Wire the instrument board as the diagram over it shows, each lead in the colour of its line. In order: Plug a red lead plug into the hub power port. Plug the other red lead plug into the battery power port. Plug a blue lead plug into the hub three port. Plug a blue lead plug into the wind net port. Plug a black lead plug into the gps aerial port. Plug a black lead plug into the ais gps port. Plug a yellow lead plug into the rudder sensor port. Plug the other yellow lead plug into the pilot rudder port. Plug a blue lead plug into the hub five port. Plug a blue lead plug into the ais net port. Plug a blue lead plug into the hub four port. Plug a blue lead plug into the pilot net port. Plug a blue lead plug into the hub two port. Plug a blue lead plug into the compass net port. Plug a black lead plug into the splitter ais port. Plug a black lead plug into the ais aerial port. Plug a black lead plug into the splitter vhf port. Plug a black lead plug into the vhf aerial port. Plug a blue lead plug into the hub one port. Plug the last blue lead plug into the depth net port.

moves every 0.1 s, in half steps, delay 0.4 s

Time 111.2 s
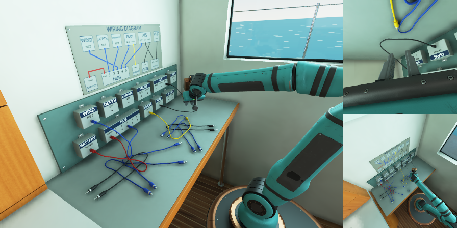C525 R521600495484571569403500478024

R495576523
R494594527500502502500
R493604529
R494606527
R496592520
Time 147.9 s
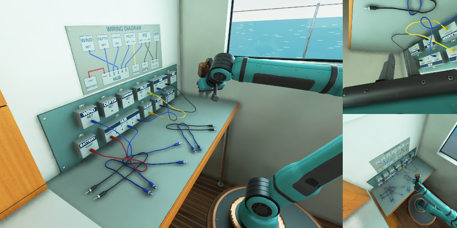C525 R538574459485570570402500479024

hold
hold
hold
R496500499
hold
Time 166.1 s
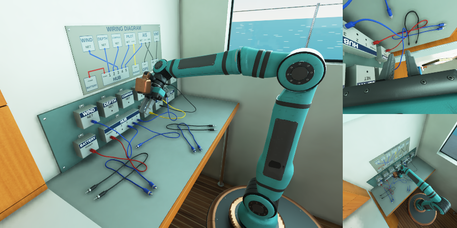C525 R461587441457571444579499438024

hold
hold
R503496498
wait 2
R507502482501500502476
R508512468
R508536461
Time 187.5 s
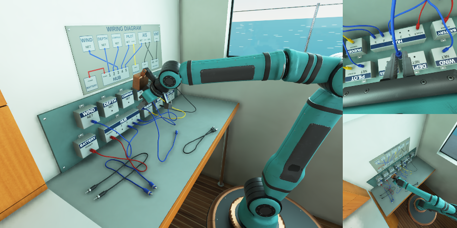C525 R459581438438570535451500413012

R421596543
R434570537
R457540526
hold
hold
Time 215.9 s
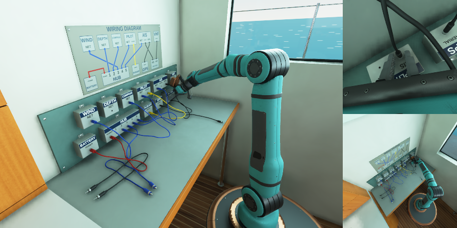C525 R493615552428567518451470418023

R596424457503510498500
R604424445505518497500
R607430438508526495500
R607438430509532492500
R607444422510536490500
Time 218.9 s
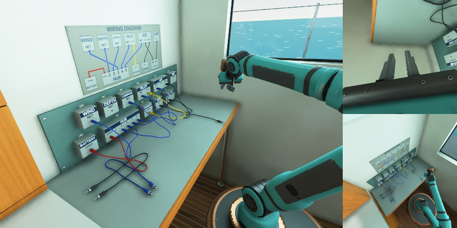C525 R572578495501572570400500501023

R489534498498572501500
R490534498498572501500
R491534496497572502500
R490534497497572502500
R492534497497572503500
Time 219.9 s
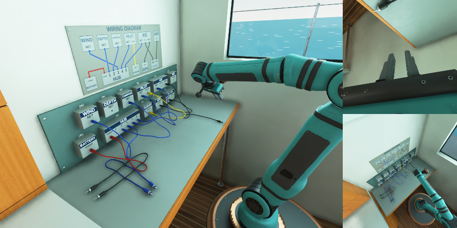C525 R567593494556574537445500583023

R493536496498570501500
R492538497497570504500
R492542496498570504500
R492546497500568502500
R493546495500554502500
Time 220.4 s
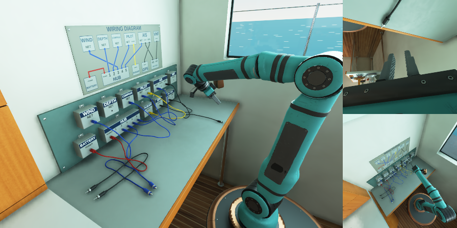C525 R565600494566575506492499600023

R493544496501538502500
R497530497
hold
R499504498500502500500
hold
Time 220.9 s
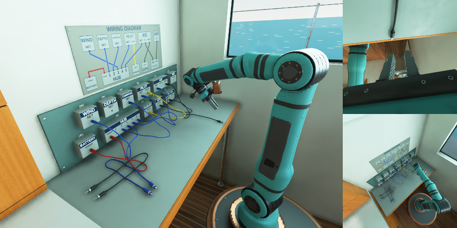C525 R563609494560576477536500593023

hold
hold
R507510490500508500500
R515522484500518500500
R520534477500530500500
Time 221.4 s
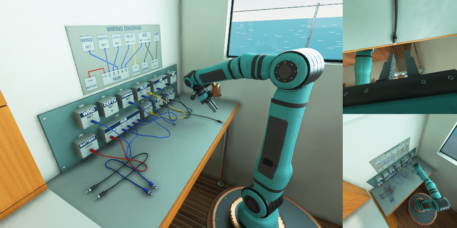C525 R563612494558577473541500591023

R524542477500538500500
R525550475500540500500
R525556475500538500500
R519556479500526500500
R512548486
R506532492
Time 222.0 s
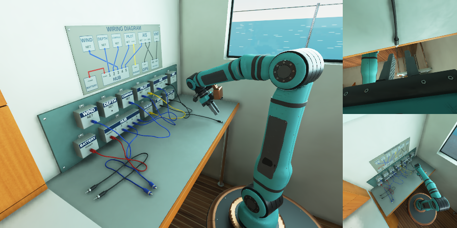C525 R565616491555577467550500586023

R502516496
hold
R500500497500500500477
hold
hold
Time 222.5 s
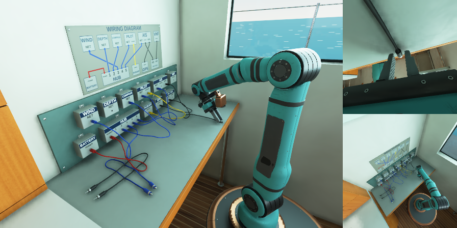C525 R569628488548576457567500574023

R500500497501500501500
hold
hold
hold
R493472501504498504500
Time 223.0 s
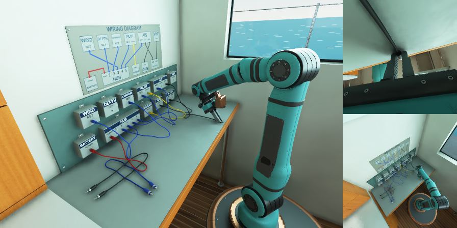C525 R569628488548576457567500574011

R486446505507492507500
R475420509504474504500
R471412512497454497500
R464418517495436494500
R461424521497430495500
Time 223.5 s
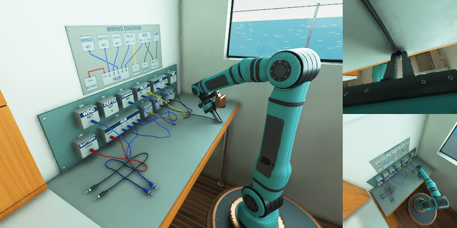C525 R568627488548577458566500575011

R458434520499428498500
R456440520502428499500
R455450522502428499500
R454456523502428500500
R453462524500430500500
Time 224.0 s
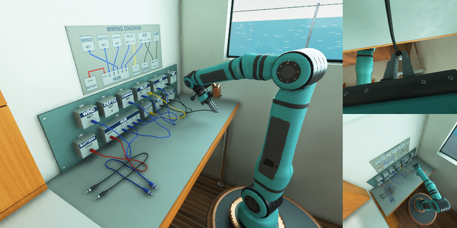C525 R562611491559577476537501593011

R453464523500430500500
R452468525500428500500
R451472524502428500500
R452476524502428501500
R452478524502428501500
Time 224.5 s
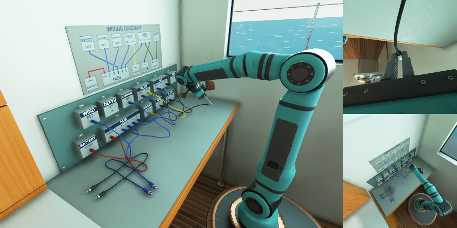C525 R552602496564576507488500599011

R452480525502428501500
R452482527502428501500
R452482526500428503500
R454482525500428503500
R453482525500428503500
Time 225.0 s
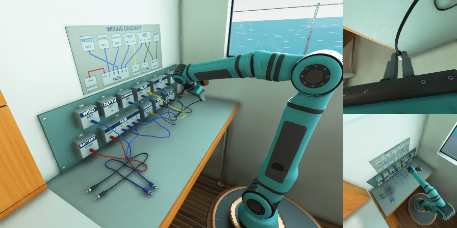C525 R542597501553576537442501582011

R453480523501428502500
R452480524501428502500
R450480526501428502500
R451480526501428502500
R450480527500428502500
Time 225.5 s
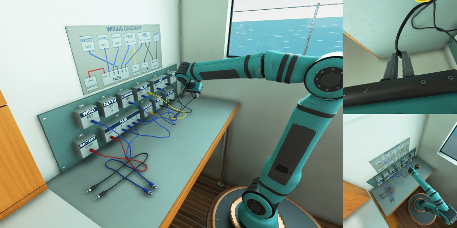C525 R532593507529577558410500544011

R451480527502428502500
R448480528500428502500
R447480529500430502500
R445478532500430502500
R442478532501430502500
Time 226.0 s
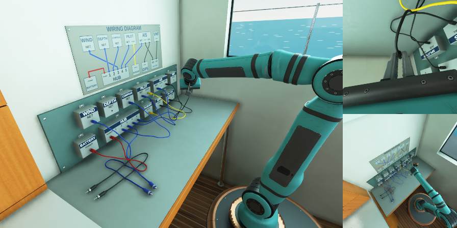C525 R522590512498577564400501495011

R438478535501428503500
R435478538501428503500
R428482539501428503500
R418484546500436503500
R411488549500448503500
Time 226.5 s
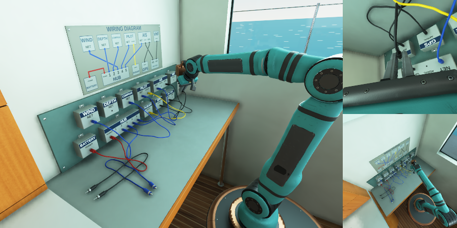C525 R511586518467577555414501449011

R415494547501466502500
R430500540
R457502523
R480500510
R494498501500500500500
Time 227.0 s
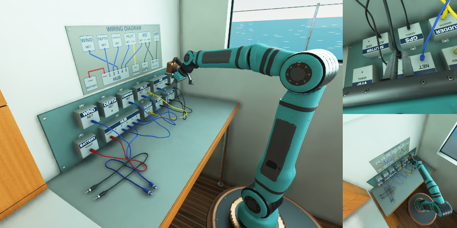C525 R495583527446576536444500417011

hold
hold
hold
hold
hold
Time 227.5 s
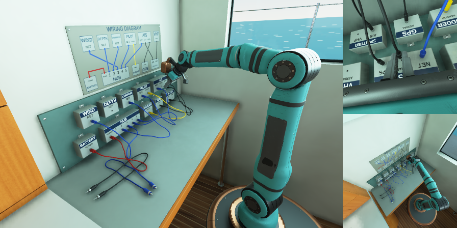C525 R488584532444576534448500414011

hold
hold
hold
R497496499
R494496501
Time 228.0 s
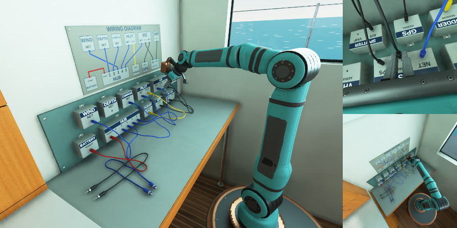C525 R487584532444576533448500414011

R489496504
R487498506
R487498506
R487498506
R489496504
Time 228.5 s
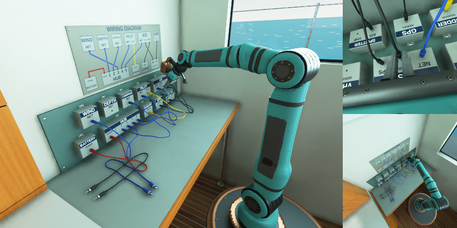C525 R487584532444576533448500414011

R487496506
R487498506
R485498507
R485500507
R484500508
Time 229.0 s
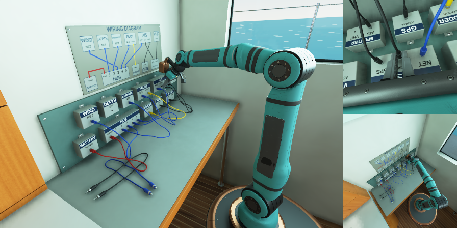C525 R484584533445576533448500414011

R482502509
R484502508
R501498497
hold
hold
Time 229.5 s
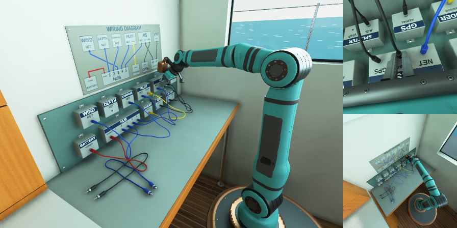C525 R482584535445577533448500414011

hold
hold
hold
hold
hold
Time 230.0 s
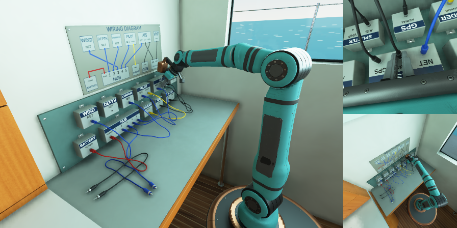C525 R482584535445577533448500414011

hold
R501498497501500502512
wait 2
R501496497
R511484491
R528464481500498500500
R543444455501496502500
R549430426501494502500
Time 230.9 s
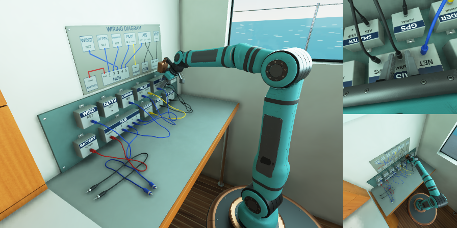C525 R482584535445576534448500414023

R538434396501490502500
R518448372501486502500
R498468359501482502500
R479486352500478500500
R469494352501476502500
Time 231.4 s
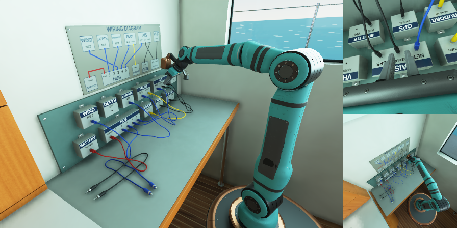C525 R488576528443575533450500413023

R464500351501474502500
R463502350499472503500
R462502349499472503500
R462504350499470503500
R460504351499470503500
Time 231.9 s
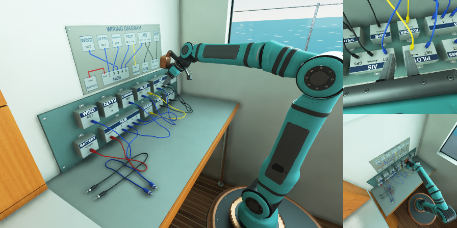C525 R487571500439575526462500408023

R462504351499468502500
R461502351499468504500
R461502351499468504500
R461502350499468504500
R462502351498468502500
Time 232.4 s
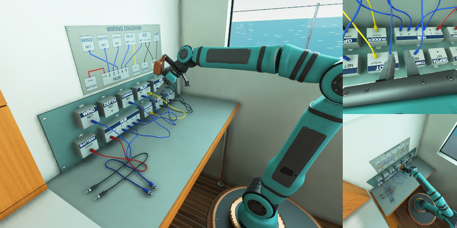C525 R479572470434574514480500402023

R463504350498468502500
R461504350498470504500
R461504350498470504500
R461502351500472504500
R461502351500472502500
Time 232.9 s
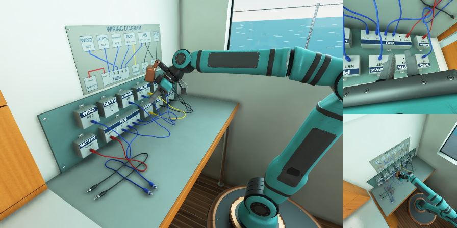C525 R471573441431573499502500400023

R461502350500474502500
R461502352498476502500
R464502360497480503500
R470500380497484503500
R478500412498488501500
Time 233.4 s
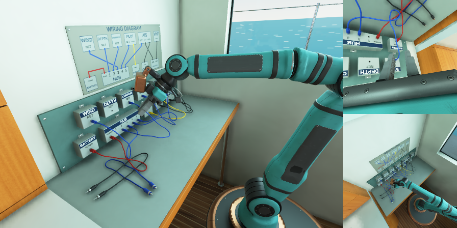C525 R463574411431571486521501402023

R487500448
hold
hold
hold
hold
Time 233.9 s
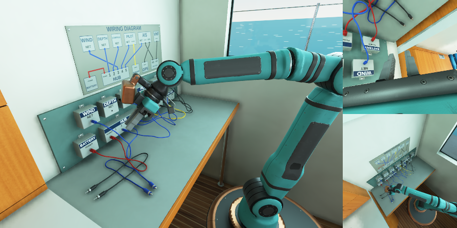C525 R457575388433571478532501405023

R479506493500494500500
R454516486500488500500
R425536478500476500500
R411552475500468500500
R409566473499460502500
R415578473499456502500
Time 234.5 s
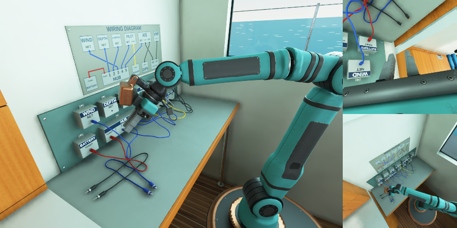C525 R456575385433571476533500406023

R426592476499454502500
R437600480500454500500
R447606484500456500500
R455606486500460500500
R466592490499472501500
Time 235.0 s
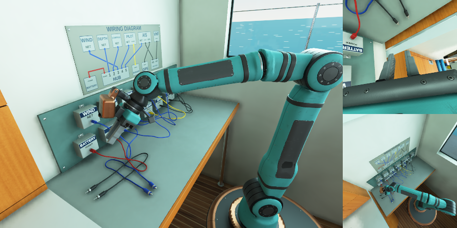C525 R439585381440571463553500415023

R476572492499482501500
R486542496
hold
R500504500
hold
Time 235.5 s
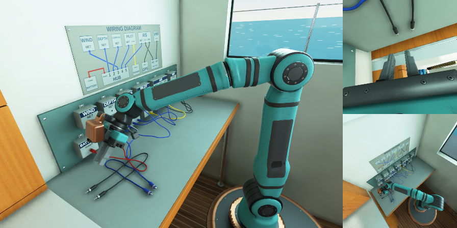C525 R428607377453571447575500434023

hold
hold
hold
R503496503
hold
hold
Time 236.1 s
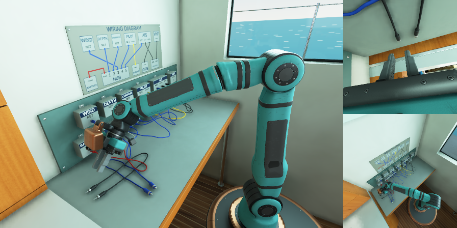C525 R426612377455570445577500437023

R495514491
R485534479
R475560466502498499500
R472574463
R477570469500498500500
R488558482
R497534493
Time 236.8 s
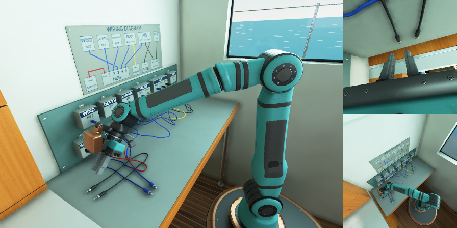C525 R425615375455570445577500436023

hold
hold
R503498500500500500477
hold
hold
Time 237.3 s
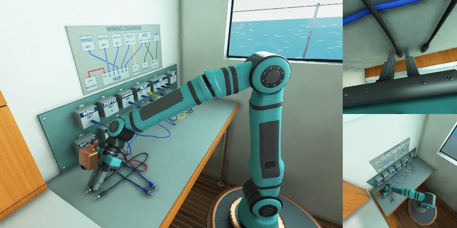C525 R421628370456571445578500437023

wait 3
R501460502
R504418505500502500500
R504364515500508500500
R509332524500516500500
R511314535500522500500
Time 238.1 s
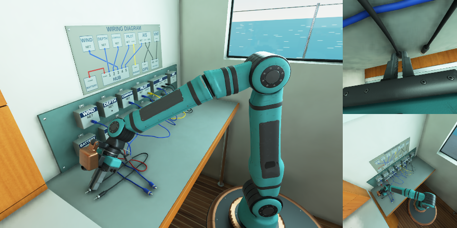C525 R421628370456571445578500437010

R512310542500524500500
R515310549500526500500
R514310551500528503500
R514310552497532506500
R515308553494532510500
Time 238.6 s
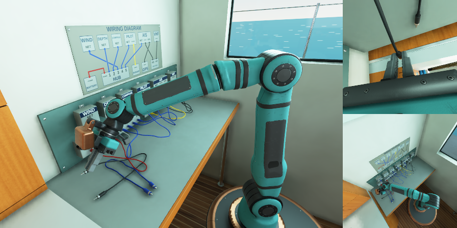C525 R421604373452571448574500432010

R514308552489534517500
R514308555488534521500
R515306553488536526500
R515306553488538528500
R515304553489538528500
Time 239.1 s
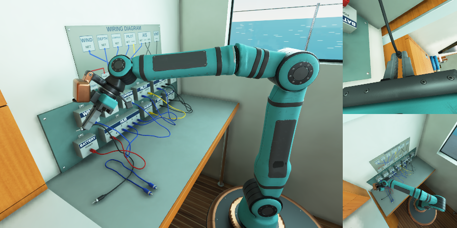C525 R423570382443570457561500421010

R517306554489540528500
R519306555491540529500
R529310558495540528500
R555324563497540524500
R587346570499540516500
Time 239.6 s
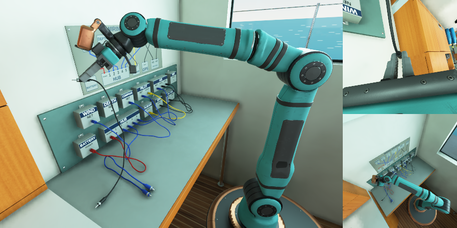C525 R426528394423555469537500407010

R625388575498540510500
R655428577500538504500
R674464578502538502500
R682486576502538500500
R682498581502538500500
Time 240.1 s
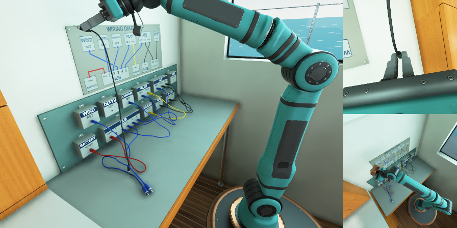C525 R431495405410542488513500401010

R676502589500536498500
R661504603500534498500
R643504612500532498500
R620504618501530498500
R603504622501526498500
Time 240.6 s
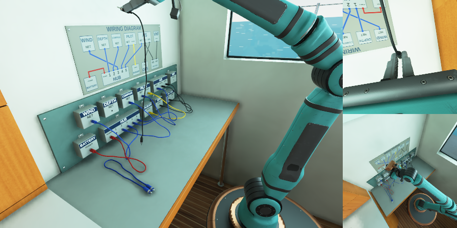C525 R466483421408538514485500401010

R588504624501524497500
R578506627501522497500
R574504627502522499500
R570504627502520499500
R569506625500516500500
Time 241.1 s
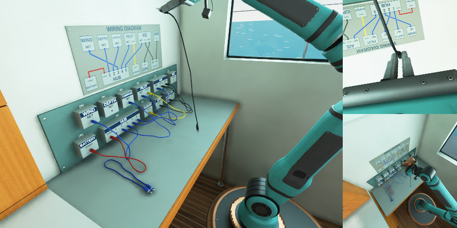C525 R494483443413538532465499406010

R568508623500512500500
R568514625500510500500
R570528624
R570544626
R571574625499502494500
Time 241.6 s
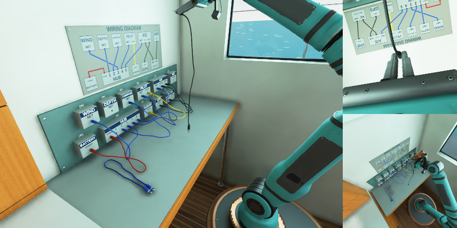C525 R509484468419538544452500412010

R570606621496500489500
R561638610491500485500
R550658599489500481500
R534670592488500479500
R521674585487500478500
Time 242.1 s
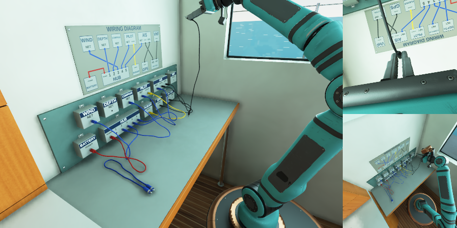C525 R522490492421538547449499414010

R503676584486500476500
R489676583486502476500
R479672582487500478500
R475672583487500478500
R472670582488500479500
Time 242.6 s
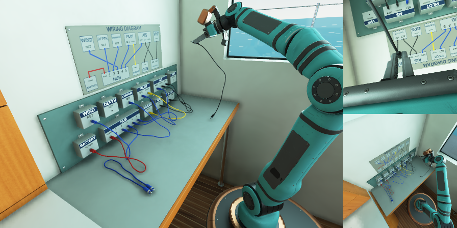C525 R531520513426551544449500414010

R470668578490500483500
R476626558495500487500
R489574532
hold
hold
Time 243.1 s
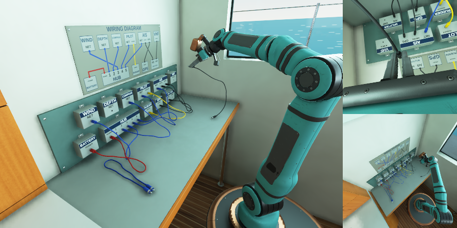C525 R527556530435566538449499414010

hold
hold
hold
hold
R500496496
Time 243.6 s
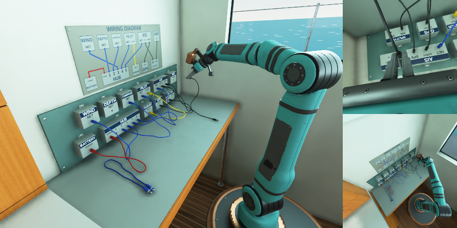C525 R525572538439570536449500414010

hold
hold
hold
hold
R500506500
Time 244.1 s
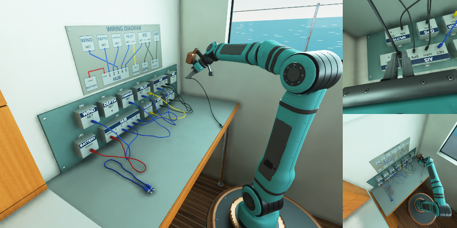C525 R525572538439570536449500414010

R492550521
R480602549
R468646571
R458662581
R441658581
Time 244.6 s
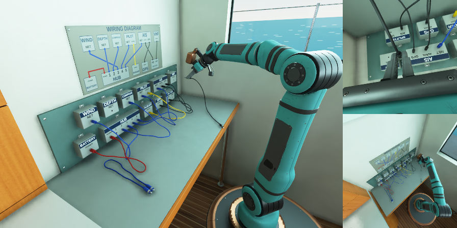C525 R524572538439570537449500414010

R429644580
R424614568
R433582551
R455544529
hold
